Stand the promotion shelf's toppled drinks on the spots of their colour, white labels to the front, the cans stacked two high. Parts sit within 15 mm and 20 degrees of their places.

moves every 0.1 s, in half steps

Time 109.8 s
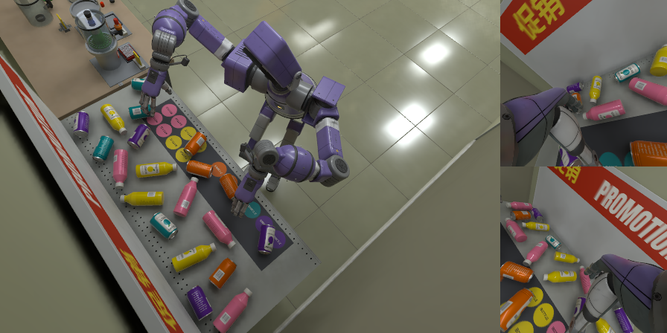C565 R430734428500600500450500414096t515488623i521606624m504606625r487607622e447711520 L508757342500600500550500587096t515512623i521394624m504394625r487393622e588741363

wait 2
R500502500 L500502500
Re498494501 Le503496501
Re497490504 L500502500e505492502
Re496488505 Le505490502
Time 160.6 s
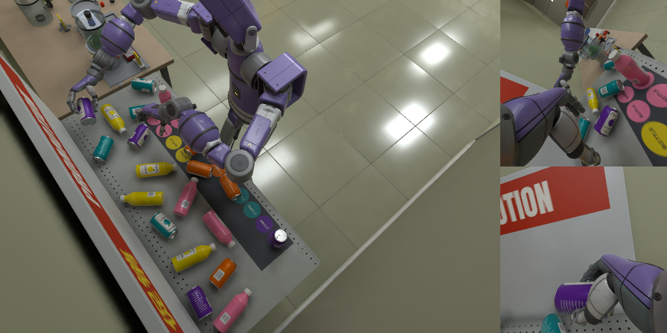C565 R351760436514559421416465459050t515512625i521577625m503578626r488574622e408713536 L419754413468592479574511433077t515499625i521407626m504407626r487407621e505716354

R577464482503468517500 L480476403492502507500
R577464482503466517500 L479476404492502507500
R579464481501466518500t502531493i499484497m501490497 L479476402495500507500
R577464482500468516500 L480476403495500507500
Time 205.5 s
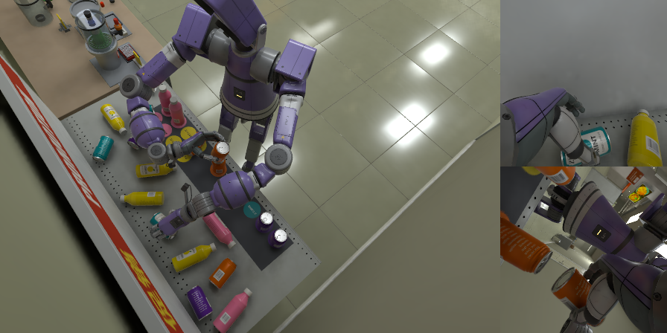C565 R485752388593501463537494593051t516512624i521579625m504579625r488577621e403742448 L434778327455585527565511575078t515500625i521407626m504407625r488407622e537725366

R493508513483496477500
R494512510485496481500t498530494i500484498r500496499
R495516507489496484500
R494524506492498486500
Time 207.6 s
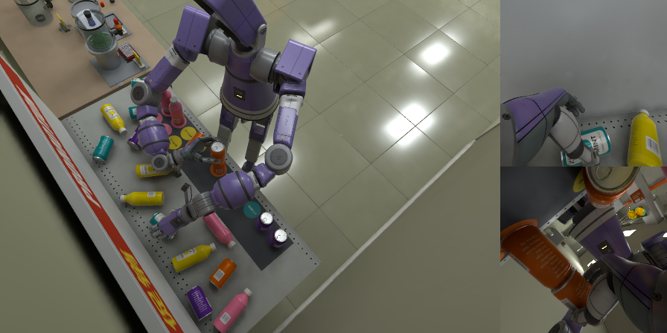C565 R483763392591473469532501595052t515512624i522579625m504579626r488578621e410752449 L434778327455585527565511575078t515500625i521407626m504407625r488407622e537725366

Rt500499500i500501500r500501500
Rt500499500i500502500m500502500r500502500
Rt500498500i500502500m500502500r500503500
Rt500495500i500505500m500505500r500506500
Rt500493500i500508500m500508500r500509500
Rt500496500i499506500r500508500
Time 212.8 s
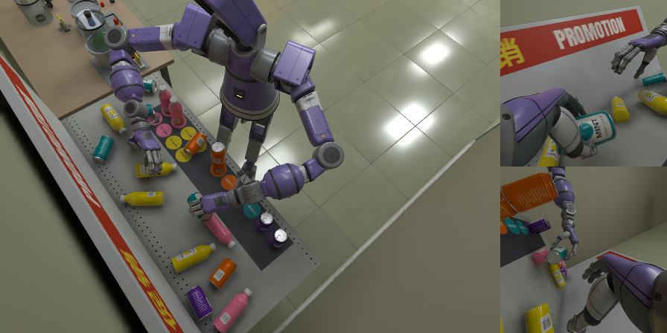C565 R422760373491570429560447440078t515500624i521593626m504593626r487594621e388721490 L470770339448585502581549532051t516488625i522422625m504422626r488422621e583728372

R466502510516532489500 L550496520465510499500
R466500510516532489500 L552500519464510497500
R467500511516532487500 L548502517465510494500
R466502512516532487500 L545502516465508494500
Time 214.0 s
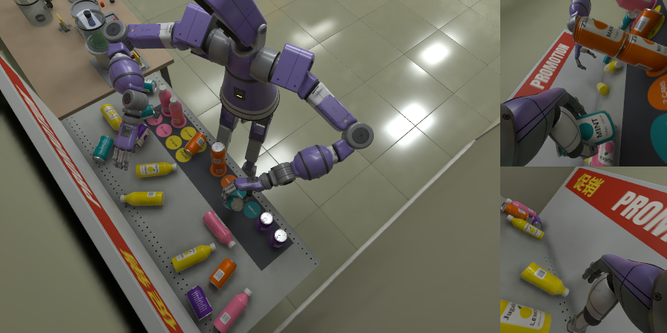C565 R399763383479593470484466407078t515500624i521593626m504593626r487594621e387718491 L501773346455572447589540478051t516488625i522422625m504422626r488422621e609723390

R467504514511534487500 L533510507475504489500
R467504514512534489500 L532508505476504490500
R465504515512534489500 L532510505478502489500
R465504515510536490500 L530510504480502488500
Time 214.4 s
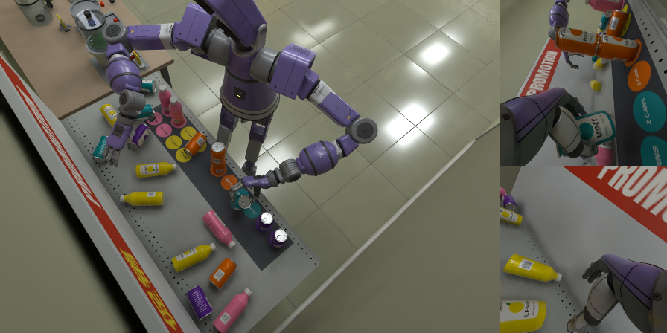C565 R392764387482597483458477412078t515500624i521593626m504593626r487594621e387718489 L508775346458564436591528469051t517488625i522422625m504422626r488422621e613723396

R466504517510536490500 L530512504482502487500
R466504517512536489500 L528512501483502489500
R466506517510534490500 L526514502483502491500
R466506517511534491500 L523512501485502490500
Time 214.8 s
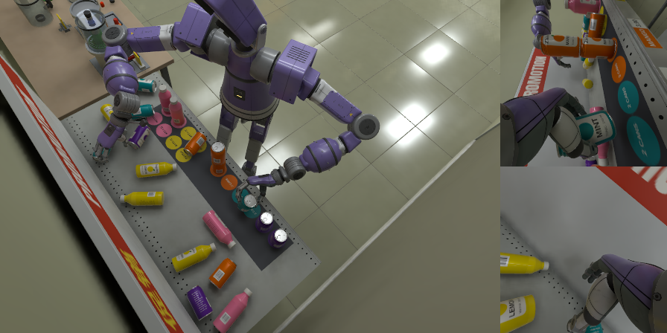C565 R384765391488599495434488426078t515500624i521593626m504593626r487594621e387719486 L514777346462558428592516464051t517488625i522422625m504422626r488422621e616724401

R464504518511536491500 L521514500487502489500
R466506517511536491500 L518516499488502491500
R464508518511536491500 L518520499490502490500
R464508518511536491500 L516520500492500490500
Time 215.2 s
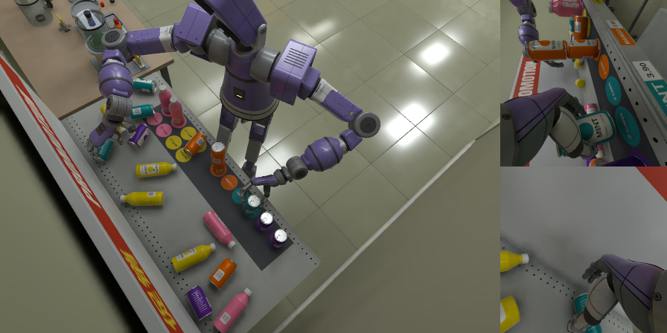C565 R378766395494600505418498443078t515500624i521593626m504593626r487594621e387720481 L518780346464554424592507462051t517488625i522422625m504422626r488422621e618724403

R465508519512536493500 L512522500494500494500
R465508519511534496500 L505524502495500496500
R465508519511534496500 L503522501
R465510519513536495500e501498472 L500518500500500500500
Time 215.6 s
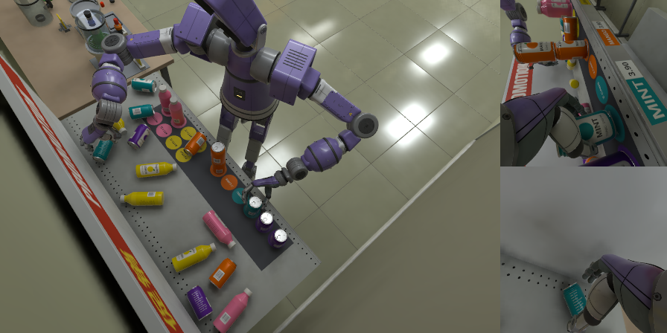C565 R369768401503599515405507471078t515500624i521593626m504593626r487594621e387721477 L521786346467553422592501462051t517488625i522422625m504422626r488422621e617728405

R464512518515536494500 L500514500
R464514518516534496500 L500512500
R467514518515532498500
R469518518515530498500
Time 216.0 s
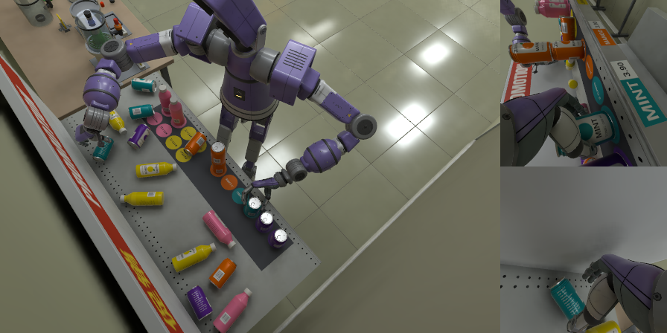C565 R362771405512596524401513498078t515500624i521593626m504593626r487594621e388721470 L520788346466553422592502461051t515488625i522422625m504421626r488422621e617729405

R476518514513524499500
R481520511512520500500
R488526507509516500500
R493528504509510500500
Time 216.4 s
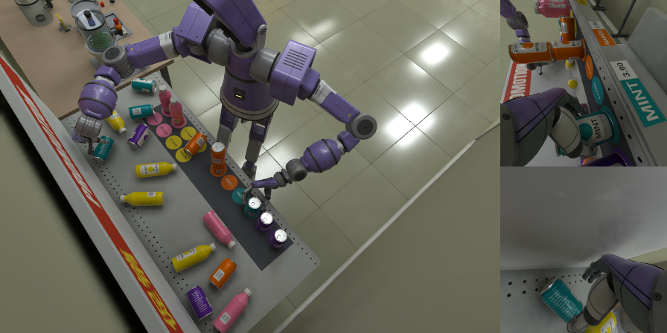C565 R358775408517594529402513514078t515500624i521593626m504593626r487594621e390723464 L520788346467553422592501461051t515488625i522422625m504421626r488422621e617729405

R497518502
hold
Lt503469493i498516497r500503500
hold
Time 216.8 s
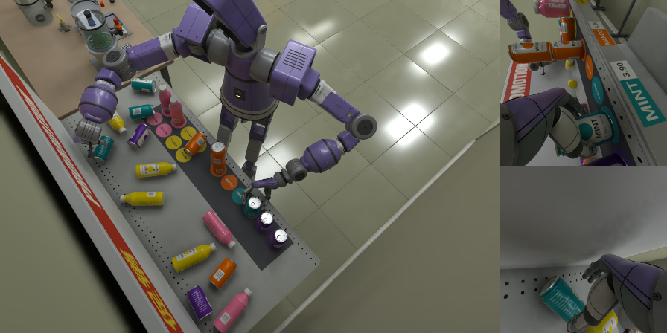C565 R358778408518593532402513518078t515500624i521593626m504593626r487594621e390724462 L520788346467553422592501461051t515487624i521422625m504421626r488422621e617729405

L500500500
hold
hold
hold
R502512499500502500500 Lt503474495i500514498m500509498
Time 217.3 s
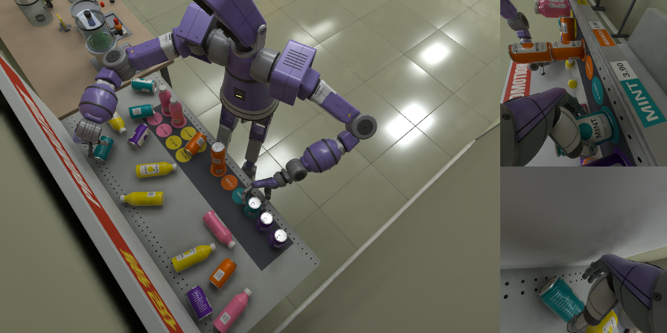C565 R358778408518593532402513518078t515500624i521593626m504593626r487594621e390724462 L520788346467553422592501462051t515487624i520422625m504421626r488421621e617729405

R504526500 L502502499500498500500t501489499i500506499m500504499r500501500
R506538499 Lt500501500i500499500m500499500r500499500
R506544499t500502500i500498500m500498500r500497500 Lt500501500r500499500
R505542497t500508500i500492500m500492500r500491500 Lt500501500i500498500m500499500r500498500
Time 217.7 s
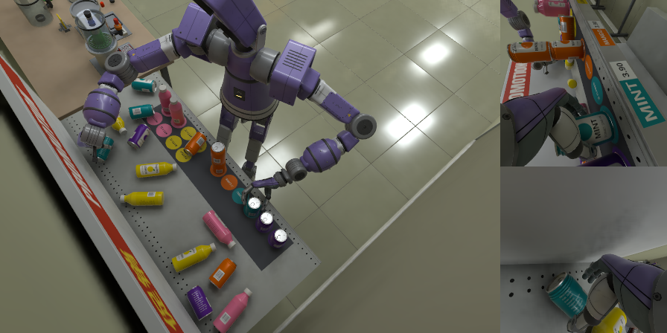C565 R359787408518593532403513518076t515501625i521592626m504592626r487592621e391727462 L521789346468553422593501462055t514490624i521420625m504419626r488420622e617730405

R504538500t500511500i500489500m500488500r500488500 Lt501501500m500499500r500498500
R503528501t500511500i500489500m500488500r500488500 L502498503t501503500i500496500m500496500r500496500
R502520499t500510500i500489500m500488500r500488500 L503496510500502500500t501508499i500491500m500490499r500491500
R502512499t500510500m500491500r500488500 L507490517t500510500i500488500m500488499r500489500
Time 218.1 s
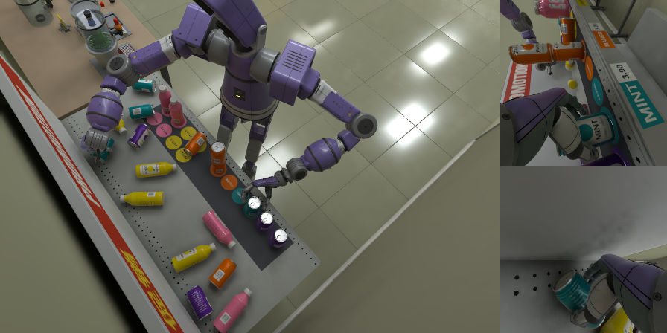C565 R359792408518593532403513518053t514511625i521580626m504579626r487576622e392730461 L521788348467553422592501462067t515495624i521413625m504412626r488413622e617729406

R502508499t501504500i500498500m500499500r500497500 L511488524t500507500i500492500m500492499
Rt502516498i500494499m500498498 L512484530499500503500m500497500
Rt503528495i500489498m500495498 L511476533498500505500
Rt504530494i500486498m500493498r500497499 L508460527497500515500
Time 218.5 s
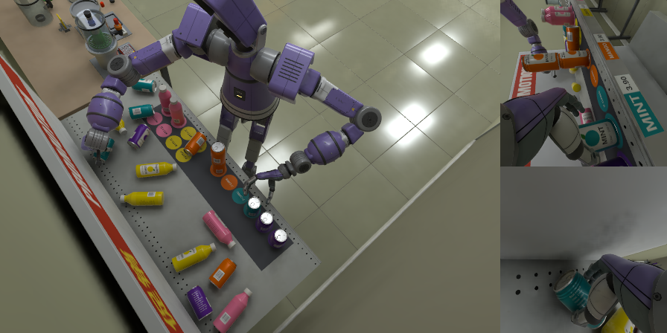C565 R359792408519593532403513518052t514512624i521579625m504579625r487576622e393730461 L524783354465551422592504461078t515500624i521407625m504407625r488407622e621727412

Rt504531493i500483497m500490498 L505446513491500525500
R498506501t504530494 L501436486485496527500
L501434461479494523500
Rm501490498 L503434439473492517500
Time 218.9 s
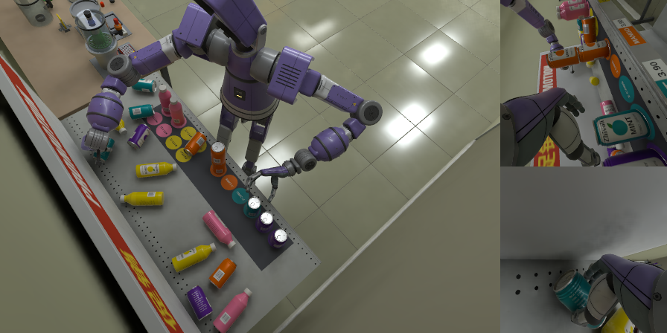C565 R359792408519593531403513518051t514512624i521579625m503578625r487575621e393730461 L524771351459537417591516462078t515500624i521407625m504407625r488407622e623727419

R500504500 L506440424472492511500
R498494501 L513450417476492502500
R498480501 L521458415479490496500t500499500
R497460499 L527468421483490494500
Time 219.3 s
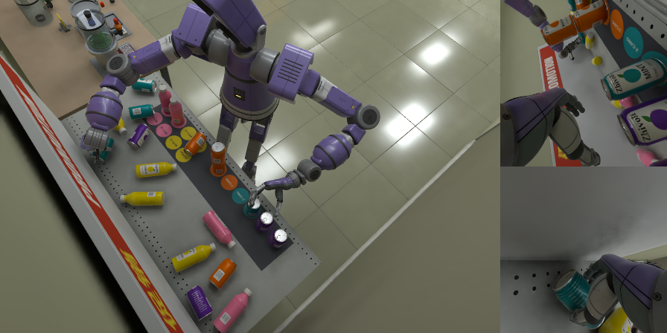C565 R359791408519593532403513518051t516512624i521579625m504578625r487575621e392730461 L527758333463520409593512465078t515500624i521407625m504407625r488407622e621729414

R497446499 L529476429486492492500
R498440501500502500500 L531484437491494491500
R498446501 L528488448496494493500
R498468501 L524492457500496496500
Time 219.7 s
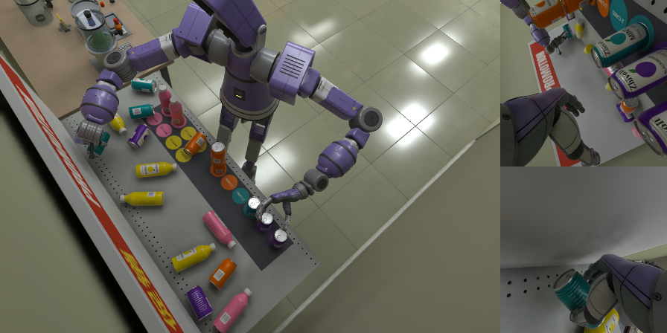C565 R359778408518593531403513519051t516512624i521579625m504578625r487575621e391726462 L534754318469515406595504470077t515499624i521407625m504407625r488407622e620725408

L521496468500498496500
L514498483
L504500495
hold
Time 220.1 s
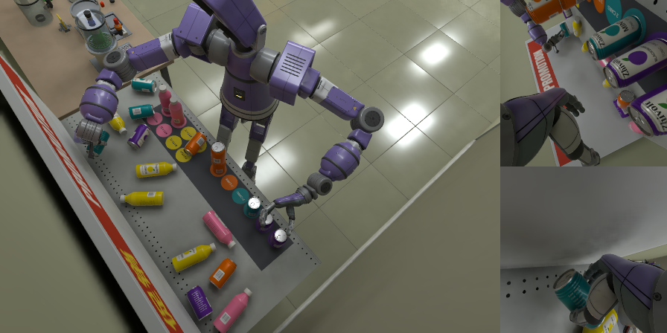C565 R359778408519593531403513519051t516512624i521579625m504578625r487575621e391725462 L536753314470515406595503470077t515499624i521407625m504407625r488407622e619721405

hold
Rt501531493m500491498r501497500
hold
hold
L500502500
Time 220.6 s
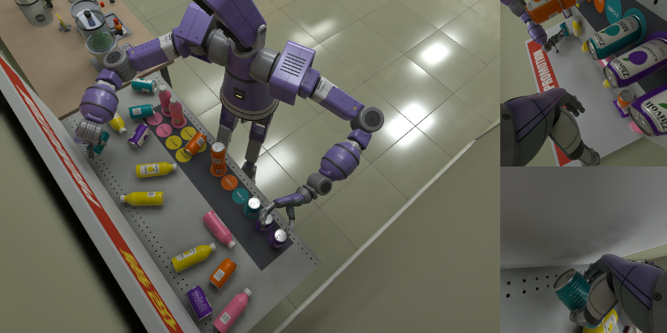C565 R359778408519593531403513519051t516513624i521579625m504578625r488575621e391725462 L536753314470515406595503470077t515499624i521407625m504407625r488407622e619721405

hold
hold
R511484499494498501500
R520470496488496502500e490484526
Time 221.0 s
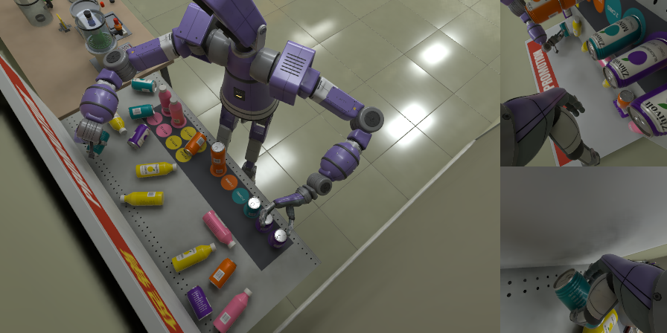C565 R359778408518593531403513519051t516513624i521579625m504578625r488575621e390725463 L536754314470515406595503470077t515499624i521407625m504407625r488407622e619721405

R531466494479494503500t500530494i499483497 L501500502
R544472492473492501500
R553476489469488501500
R557480487466488501500
